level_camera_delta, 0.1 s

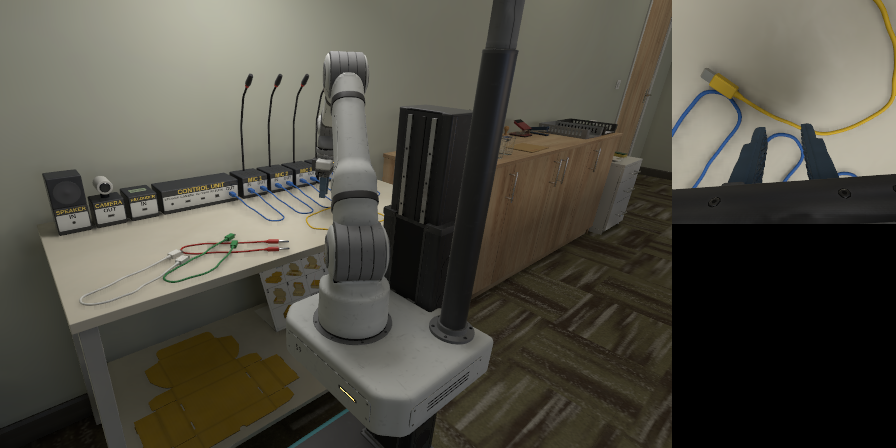R -28 423 1288, -6 100 2, -17 0 -99, 31. Base. Camera 1301, 1 38 92, 100 -3 0

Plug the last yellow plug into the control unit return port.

R506499508500537499501 B500500500
